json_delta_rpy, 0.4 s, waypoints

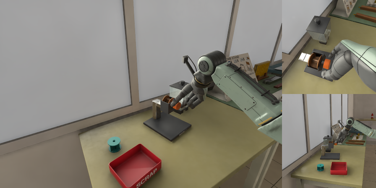R 641 79 916, 40 52 -76, 25 -85 -45, 38, tips 20 17 149, 19 95 150, 8 53 90, -14 48 79. Base. Camera 140 484 1260, 84 -36 -41, -41 -91 -5

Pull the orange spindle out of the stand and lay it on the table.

{"arm": {"position": {"x": 0.2, "y": 1.1, "z": -0.8}, "rotation": {"roll": 0.0, "pitch": -0.1, "yaw": -0.1}, "grip": 0.25, "thumb": {"thumb_x": -0.1, "thumb_y": 6.3, "thumb_z": 0.0}, "index": {"index_x": 0.1, "index_y": -7.6, "index_z": 0.0}, "middle": {"middle_x": 0.0, "middle_y": 0.0, "middle_z": -0.1}, "ring": {"ring_x": 0.0, "ring_y": -0.1, "ring_z": 0.9}}}
